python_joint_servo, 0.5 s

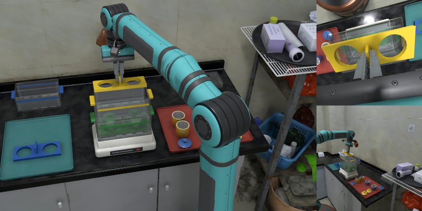R joints -44 0 90 4 99 22, 455 401 1051, -18 -6 -98, -38 92 1, 5. Base. Camera -653 77 1893, 75 12 -65, 18 -98 2
arm.servo_j([-0.764, 0.008, 1.575, 0.077, 1.731, 0.376])
arm.gripper.move(0.005)
base.move(0.000, 0.000, 0.000)

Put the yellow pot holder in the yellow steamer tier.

arm.servo_j([-0.758, 0.002, 1.603, 0.070, 1.710, 0.367])
arm.gripper.move(0.000)
